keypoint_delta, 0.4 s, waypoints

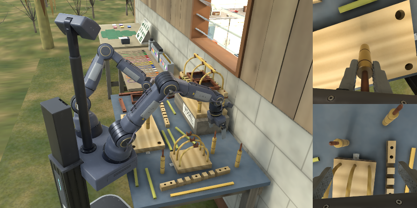R 350 856 1202, 19 98 8, 41 0 -91, 110. L -44 910 1449, 0 100 0, -15 0 -99, 24. Base. Camera 1093, 1 50 87, 100 -1 0

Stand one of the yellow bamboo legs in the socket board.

R605587470545495504507494490 L492508648504500524497499478 B500500500
